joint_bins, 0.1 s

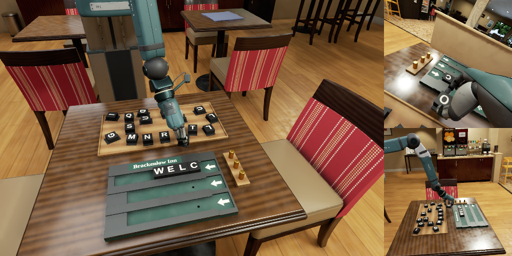R joints -14 71 93 -19 28, 618 165 825, -4 28 -96, 98 -15 -9, 22, tips 15 21 124, 15 71 126, 7 45 64. Torso joints 805. Camera 1182 -1 1328, -74 25 -62, 32 95 1

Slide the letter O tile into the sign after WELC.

126 139 95 156 120 17 128 128 128 128 128 128 128 128 128 128
